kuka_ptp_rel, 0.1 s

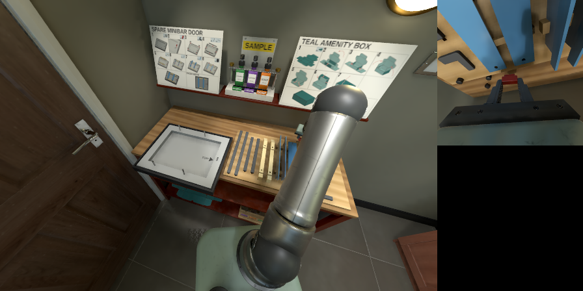R joints 30 41 -8 95 21 16 -19, 579 -387 75, 40 -27 -87, 57 82 0, 32. Torso joints 469. Base. Camera 10 145 698, 65 -4 -75, -6 -100 0

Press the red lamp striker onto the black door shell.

PTP_REL {A1 -6.79, A2 -1.73, A3 -5.35, A4 2.60, A5 -0.07, A6 0.27, A7 6.11}
GRIP(0.4)
